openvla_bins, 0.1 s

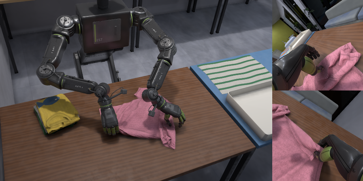R -106 199 1415, 7 67 74, 27 70 -66, 1, tips 16 42 122, 21 58 125, 4 57 124, -13 54 121, -27 56 109. L 203 178 1461, 18 75 64, -96 1 27, 35, tips 15 -22 124, 21 -72 125, 4 -72 125, -12 -73 122, -28 -74 110. Base. Camera 1138, 6 -73 -68

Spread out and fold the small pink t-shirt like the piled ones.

128 128 128 128 128 128 1 128 128 128 128 128 128 128 128 128 128 128 128 128 128 128 128 129 129 128 128 128 94 128 128 128 128 128 128 128 128 128 128 128 128 128 128 128 128 128 128
